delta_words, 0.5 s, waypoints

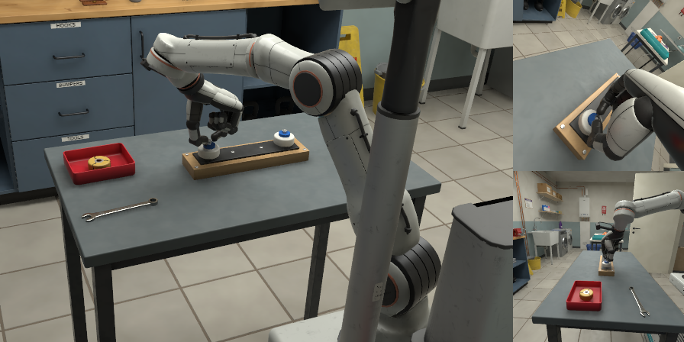R -70 719 1422, 1 100 -1, 73 0 69, 4, tips 25 48 154, 25 83 157, 9 64 89, -14 61 80, -32 60 72. Camera 791, 3 49 87, 100 -6 0

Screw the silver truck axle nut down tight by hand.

R up 1 away 2 ccw 48 tipleft 1 close 1t500500500i499500500m500497510r500498506l501497507
